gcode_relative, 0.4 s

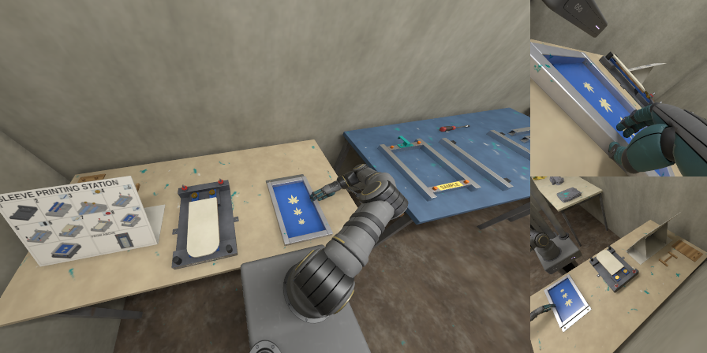R 400 -216 19, 1 32 -95, 4 95 32, 25, tips 15 46 99, 17 82 105, 3 83 105. Base. Camera 15 141 737, 62 -14 -77, -22 -98 0

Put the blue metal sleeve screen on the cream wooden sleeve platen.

G91 G1 X0.6 Y4.0 Z-5.4 A0.0 B0.0 C0.0 S24.2
M100 (index) 1.1 0.1 0.7
